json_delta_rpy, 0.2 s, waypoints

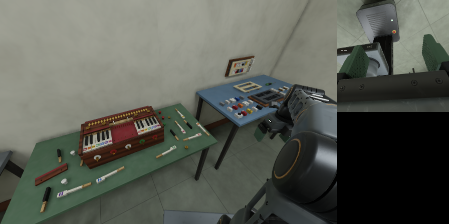R 380 -233 399, 0 0 -100, 0 -100 0, 94. Base. Camera 26 171 792, 78 4 -62, 5 -100 0

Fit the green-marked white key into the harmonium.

{"arm": {"position": {"x": 9.7, "y": 17.5, "z": -13.6}, "rotation": {"roll": 0.0, "pitch": 0.0, "yaw": 5.5}, "grip": 0.57}}
